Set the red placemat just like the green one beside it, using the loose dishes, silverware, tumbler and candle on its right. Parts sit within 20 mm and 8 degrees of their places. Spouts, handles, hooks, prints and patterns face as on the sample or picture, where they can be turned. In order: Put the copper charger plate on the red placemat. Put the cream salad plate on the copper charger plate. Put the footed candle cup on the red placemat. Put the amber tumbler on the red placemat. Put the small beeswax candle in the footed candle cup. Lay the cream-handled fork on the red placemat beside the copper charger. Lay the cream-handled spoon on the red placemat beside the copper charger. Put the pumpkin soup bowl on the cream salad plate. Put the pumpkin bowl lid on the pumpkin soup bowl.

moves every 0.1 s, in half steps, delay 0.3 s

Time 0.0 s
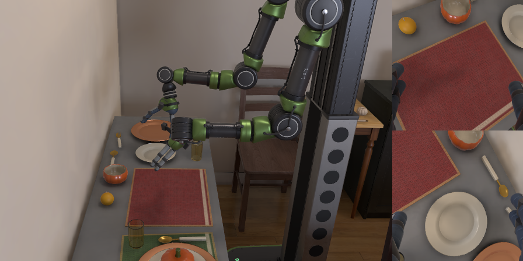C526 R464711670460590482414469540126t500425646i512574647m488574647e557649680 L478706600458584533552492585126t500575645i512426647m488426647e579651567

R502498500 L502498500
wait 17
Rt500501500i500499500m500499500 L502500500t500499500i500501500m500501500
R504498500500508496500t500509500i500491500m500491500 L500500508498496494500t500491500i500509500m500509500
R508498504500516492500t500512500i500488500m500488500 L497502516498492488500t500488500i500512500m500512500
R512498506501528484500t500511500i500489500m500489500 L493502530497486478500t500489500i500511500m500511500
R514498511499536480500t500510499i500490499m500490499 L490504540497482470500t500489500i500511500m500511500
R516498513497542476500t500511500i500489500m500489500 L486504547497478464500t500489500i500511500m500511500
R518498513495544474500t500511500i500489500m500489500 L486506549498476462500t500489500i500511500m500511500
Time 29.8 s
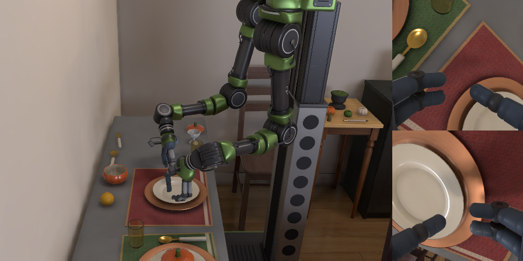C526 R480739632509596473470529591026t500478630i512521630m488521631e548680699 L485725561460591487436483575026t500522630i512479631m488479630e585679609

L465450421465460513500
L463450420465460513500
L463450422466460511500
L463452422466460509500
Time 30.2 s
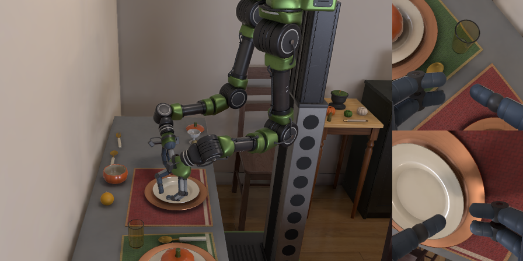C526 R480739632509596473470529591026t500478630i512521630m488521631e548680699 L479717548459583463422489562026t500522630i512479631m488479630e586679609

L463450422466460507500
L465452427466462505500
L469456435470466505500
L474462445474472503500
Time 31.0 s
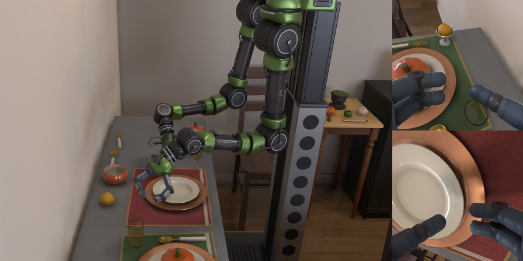C526 R480739632509596473470529591026t500478630i512521630m488521631e548680699 L469703524477561424404499528026t500522630i512479631m488479630e576681600

hold
hold
hold
hold
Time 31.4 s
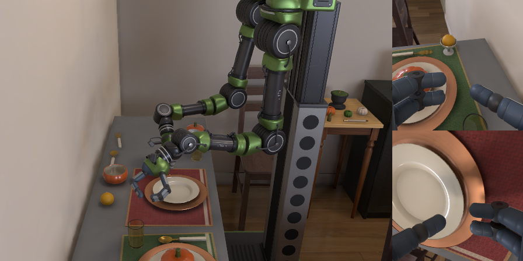C526 R480739632509596473470529591026t500478630i512521630m488521631e548680699 L468701520481557420403500523026t500522630i512479631m488479630e573681598

hold
R500500502 L502498504
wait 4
R499490518498504508500 L505500524502506500500t500501500i500499500m500499500
R495480536495506516500 L512500553504514500500
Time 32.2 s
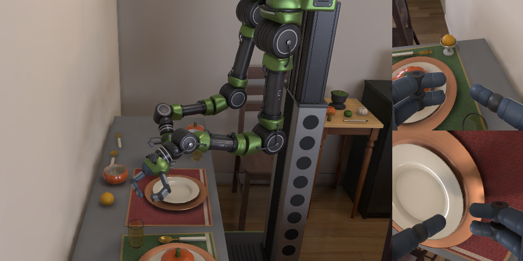C526 R480739632509596473470529591026t500478630i512521630m488521631e548680699 L468701521481557420403500523026t500522630i512479631m488479630e573681598

R490468562493512526500 L520500591506524502500
R485458581491514534500 L527500617508530504500
R482452595490518540500 L531500637510534504500
R480448603492520544500 L530502643510538502500
R478446607494522546500 L530502647512538502500
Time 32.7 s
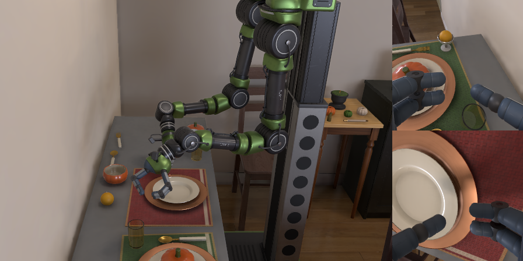C526 R479737636502596471471529591026t500478630i512521630m488521631e552681702 L468701527476558422404499529027t500523630i512478631m488479630e577681600

R476444609498522546500 L530502647512540502500
R473442613500524544500 L530502647512540500500
R473440617504526542500 L530502647512540500500
R471438621508526538500 L530504647512540500500
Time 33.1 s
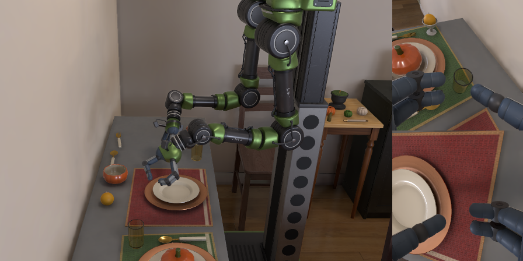C526 R475729652478592467474527592026t500478630i512521630m488521631e566681707 L472702549461561431412496546028t500523630i512478631m488478630e592678602

R471436623511528534500 L530504647512540500500
R469436623513528529500 L530504647512540498500
R469436623515528525500 L530504647512540498500
R467436623517526519500 L530504647512540498500
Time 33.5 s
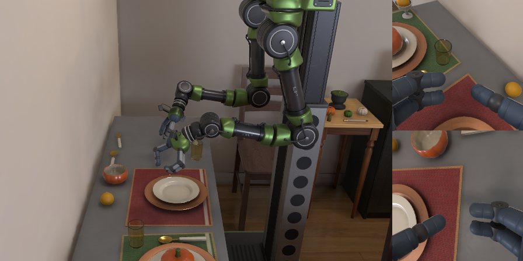C526 R469720670454584472480522596026t500478630i512521630m488521631e578680707 L476702573448565445423492564028t500523630i512478631m488478630e605675599

R467436623518526513500 L528504649512540496500
R465436621518526509500 L528504649512540496500
R467438617516524503500 L528504649512540496500
R470444607514522501500 L528504649512540496500
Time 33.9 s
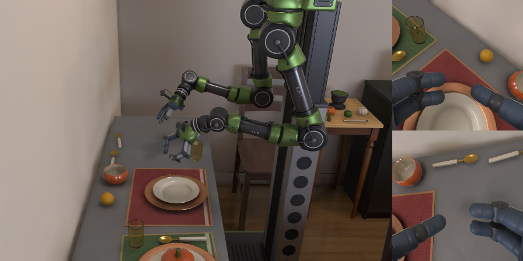C526 R464710690439577485492513599026t500478630i512521630m488521631e581680704 L480703596438568461438488578028t500523630i512478631m488478630e611672588

R474450595510518498500 L528504649510540494500
R479460575508516498500 L528504649510540494500
R486468559506512498500 L526504651510540492500
R491480536 L528504651510540492500
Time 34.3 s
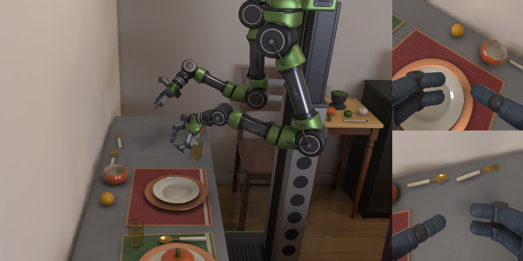C526 R458700709435576500505504600026t500478630i512521630m488521631e575681703 L484704620433571479456484588028t500523630i512478631m488478630e607672577

R497488520 L528502651510540492500
R500496506502502500500 L528502649510540492500
L528504649510540492500
L526504649508540490500
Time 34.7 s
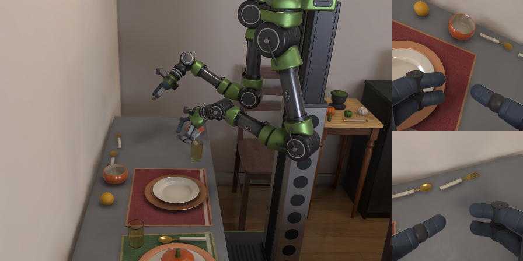C526 R455694719436576507512501599026t500478630i512521630m488521631e568681704 L488704643432574497475481595028t500523630i512478631m488478630e596675573

L526502649508540490500
L526502649508540490500
L526502649508540490500
L526504649506540490500
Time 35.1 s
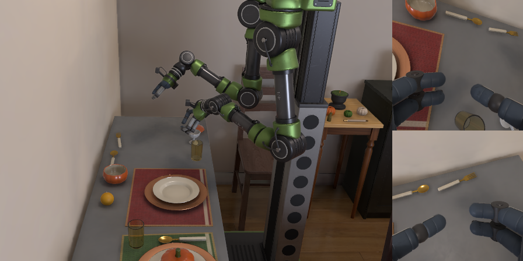C526 R455694720436576508513500599026t500478630i512521630m488521631e568681704 L492705667437576515494477597028t500523630i512478631m488478630e585678578

L526510647506540490500
L524524643506540490500
L525544635506540490500
L519572617504540488500
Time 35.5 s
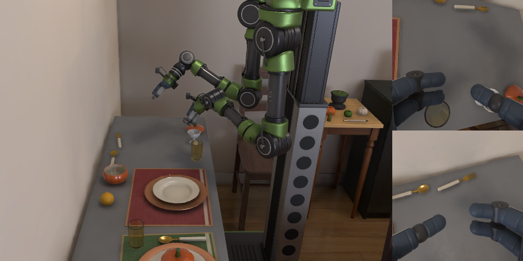C526 R454694720436576508513500599026t500478630i512521630m488521631e568681704 L496706691445578530514473595028t500523630i512478631m488478630e575681589

L516594593504538488500
L510604560504534490500
L505604534504530492500
L501590516502524492500
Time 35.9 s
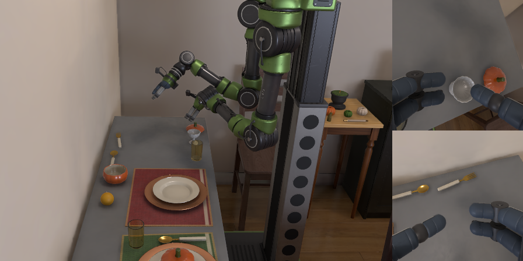C526 R454694720436576508513500599026t500478630i512521630m488521631e568681704 L499712713457580542532470590028t500523630i512478631m488478630e565681602

L500570504502520494500
L500544500
L502522498
hold
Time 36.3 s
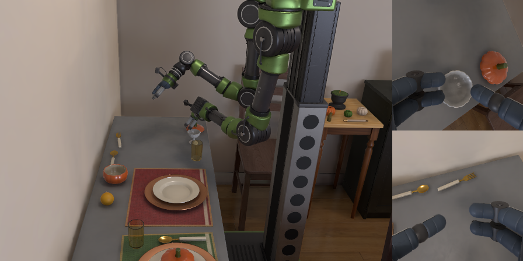C526 R454694720436576508513500599026t500478630i512521630m488521631e568681704 L501728721469581550546466582028t500523630i512478631m488478630e560680609

hold
hold
hold
hold
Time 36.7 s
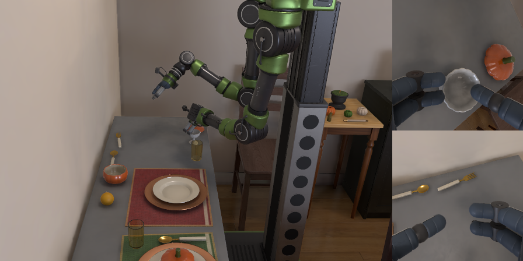C526 R454694720436576508513500599026t500478630i512521630m488521631e568681704 L501734722473581552549465580028t500523630i512478631m488478630e558680611

hold
R502498496 L502500496
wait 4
L502516498
L502536498
L502550498
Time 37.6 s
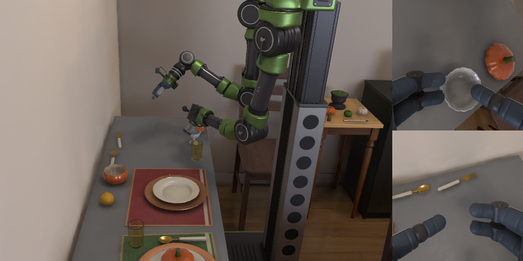C526 R455694720436576508513500599026t500478630i512521630m488521631e568681704 L501734721474581552549465580028t500523630i512478631m488478630e558680610

L502552498
L502544498
L502534498
L502520498
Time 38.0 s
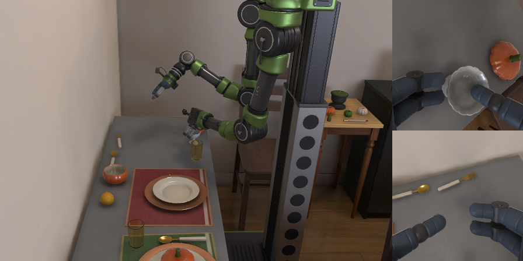C526 R455694720436576508513500599026t500478630i512521630m488521631e568681704 L501740721474581552549465580028t500523630i512478631m488478630e558680611

L502510498
hold
hold
hold
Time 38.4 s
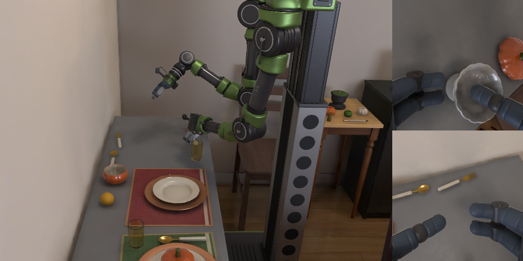C526 R454694720436576508513500599026t500478630i512521630m488521631e568681704 L501745721474581552549465580028t500523630i512478631m488478630e557679613

Lt500495500i500504500m500504500
Li500505500m500505500
Lt500495500i500505500
Lt500495500i500505500m500505500
Lt500495500i500505500m500505500
Lt500495500i500505500m500505500
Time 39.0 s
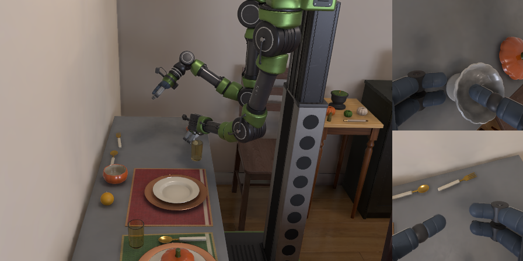C526 R455694720436576508513500599026t500478630i512521630m488521631e568681704 L501745721474581552549465580022t500520630i512481631m488481630e557679613

Lt500495500i500505500m500505500
Lt500495500i500505500m500505500
Lt500495500i500505500m500505500
Lt500495500i500505500m500505500
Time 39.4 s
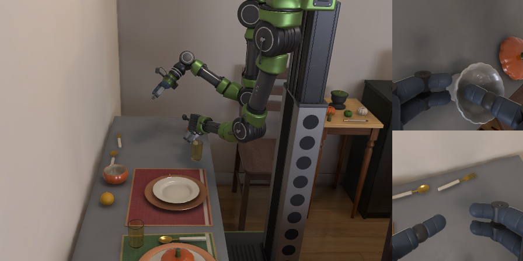C526 R455694720436576508513500599026t500478630i512521630m488521631e568681704 L501745721474581552549465580011t500515630i512486631m488486630e557679613

Lt500495500i500505500m500505500
Lt500498499i500501499m500501499
Lt500495496i500503497m500503497
Lt500492492i500506495m500506495
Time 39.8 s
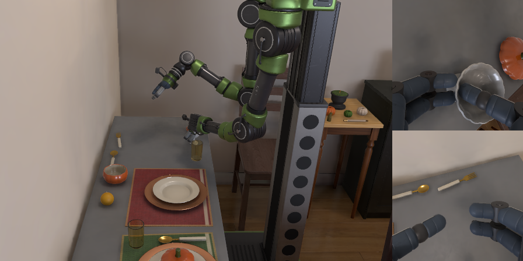C526 R454694720436576508513500599026t500478630i512521630m488521631e568681704 L501745721474581552549465580000t500509630i512492631m488492631e557679613

Lt500491493
Li500507497m500507497
Lt500492496i500507497
hold
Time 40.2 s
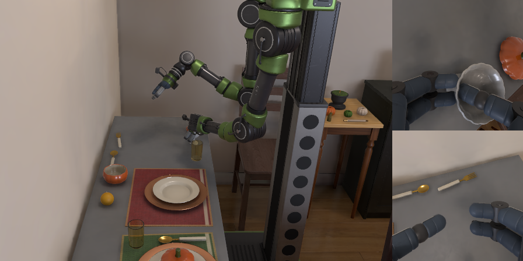C526 R455694720436576508513500599026t500478630i512521630m488521631e568681704 L501746721474581552549465580000t500507628i512493630m488493630e557679613

hold
L502496500
hold
hold
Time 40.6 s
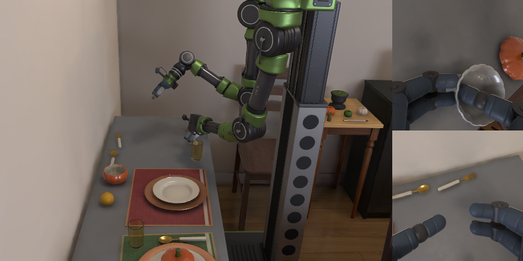C526 R454694720436576508513500599026t500478630i512521630m488521631e568681704 L501745721473581552549465580000t500506628i512493630m488493630e557679613

hold
Rt500496500i500504500m500504500 L500478498500498500500
Rt500487502i500512502m500513502 L498458494500496500500
Rt500480512i500520513m500520513 L485432481500490500500
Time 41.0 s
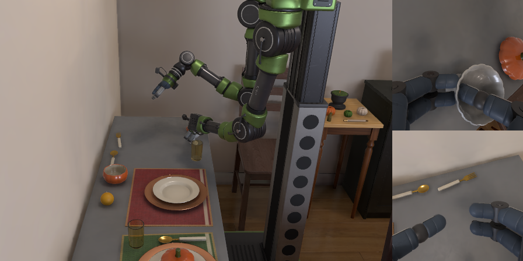C526 R454694720436576508513500599026t500478630i512521630m488521631e568681704 L501745721474581552549465580000t500506629i512493630m488493630e556679613

Rt500478515i500518514m500518514 L467418463500486500500
Rt500485512i500511511m500511511 L440426438500480500500
Ri500507506m500507506 L419448417500476500500
L404472402500474500500
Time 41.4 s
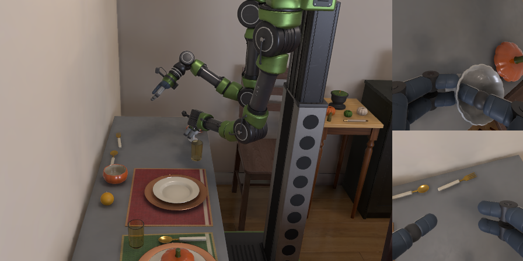C526 R454694720436576508513500599055t500464637i512535638m488535638e568681704 L499739720472581551547465581000t500506629i512493630m488493630e558680611

R500500496 L398488394500474500500
R491512482m500501500 L398496390500474502500
R481528465 L402500386500474502500
R472552439 L409502380500474502500
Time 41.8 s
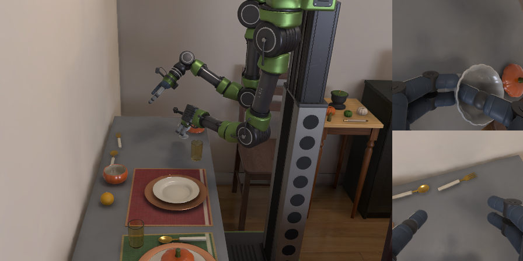C526 R455694720436576508513500599076t500453645i512546647m488546647e568681704 L487731708466581547536465586000t500506629i512493630m488493630e560681606

R473570419 L413502376500474500500
R496582406 L419502373500474500500
R528586405 L423502369500474500500
R567576415 L431502365500474502500
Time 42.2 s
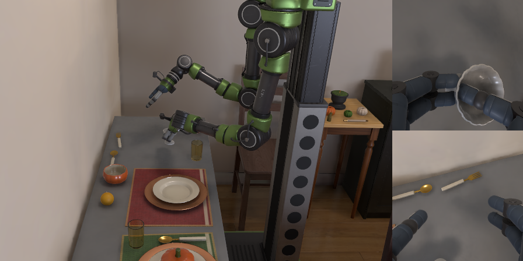C526 R451699714436577508513500599077t500453645i512546647m488546647e569681705 L471731689460581542525465590000t500506629i512493630m488493630e560681602

R601566430 L437500363500474502500
R622552445500498500500 L443500362500474500500i500507496m500508496
R636542455 L450500358498474500500
R640536464 L456502356498474500500
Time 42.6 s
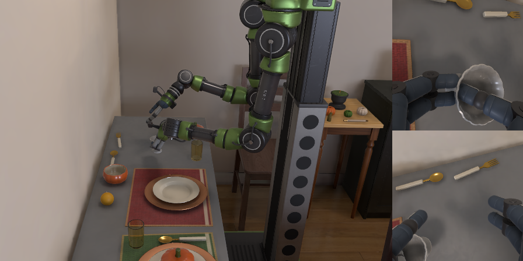C526 R455712700436577509513500599077t500453645i512546647m488546647e577681705 L459732668454581537512465593000t500506629i512493630m488493630e562681599

R641534466 L462502354498474500500
R639534468 L470502353500474500500
R637534467 L476502351500472500500
R625530471 L484502349500472500500
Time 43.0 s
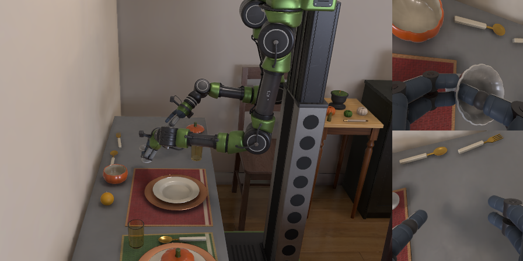C526 R476719693436577508512500599077t500453645i512546647m488546647e598675706 L451732646450581530499465594000t500506629i512493630m488493630e563681597

R611526476 L490502349498474500500
R589520482 L498502350498474500500
R567516485 L504504350498474500500
R542510490500498502500 L512504350498474500500
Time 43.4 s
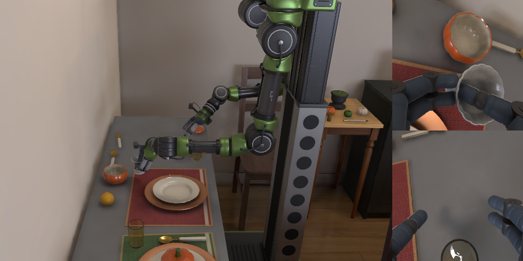C526 R497725688436577508512500599077t500453645i512546647m488546647e616665714 L447733622446581523485464592000t500506629i512493630m488493630e565681596

L520504351498474500500
L526502353500474500500
L532502357500474500500
L533502369500476500500
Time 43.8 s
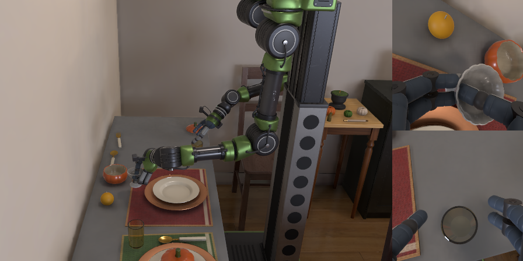C526 R507727686436576508512500599077t500453645i512546647m488546647e621658729 L448733598444581515473465590000t500506629i512493630m488493630e566681595

L535506383498480500500
L530516405498482500500
L525526425498484500500
L516532453500488500500
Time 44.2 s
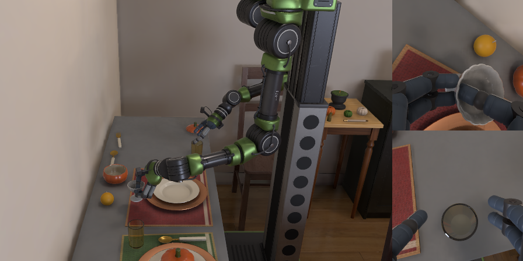C526 R508727686436576508511500599077t500453645i512546647m488546647e622657730 L452734576442581507461464585000t500506629i512493630m488493630e568682595

L509532472500490500500
L504524488
hold
hold
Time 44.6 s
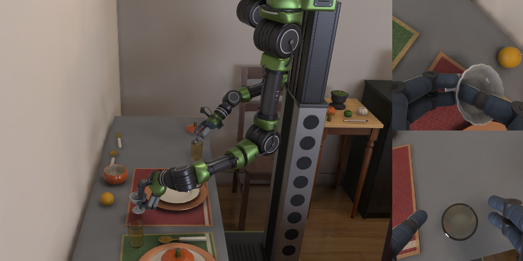C526 R508727686436576508511500599077t500453645i512546647m488546647e622657730 L456738564441581502455465582000t500506629i512493630m488493630e568682595

hold
hold
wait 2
R502502502 L500498502
hold
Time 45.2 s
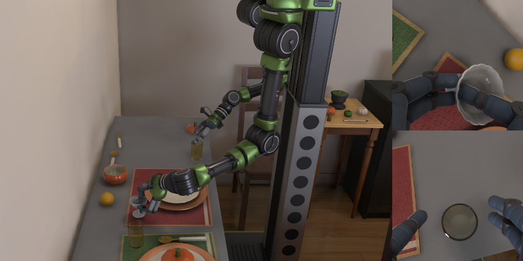C526 R508727686436576508511500599077t500453645i512546647m488546647e621657730 L456741563442581501453465581000t500506629i512493630m488493630e567682595

hold
hold
hold
R500518502 L502508502
R500538502498500498500 L502516502
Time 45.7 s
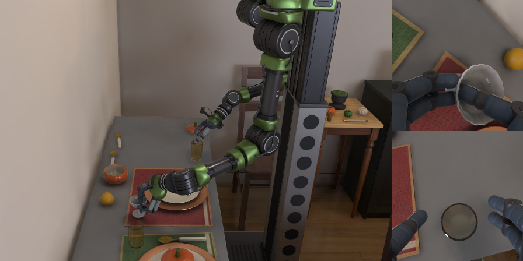C526 R508728686436576508511500599077t500453645i512546647m488546647e622657730 L456741564442581501453465581000t500506629i512493630m488493630e567682595

R500558502 L502522502
R500566502498502498500 L500518500
R500566502 L500512500
R500560502
R502550500 L502502500
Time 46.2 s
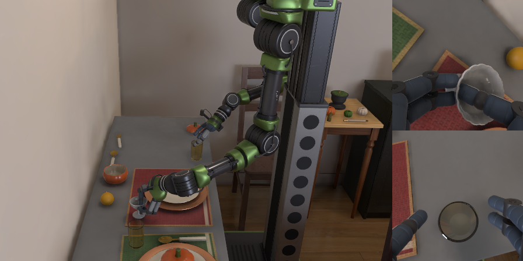C526 R508732686436577507511500599077t500453645i512546647m488546647e621659728 L456743564442581501453465581000t500506629i512493630m488493630e567682595

R502538500 L502500500
R502524500
hold
hold
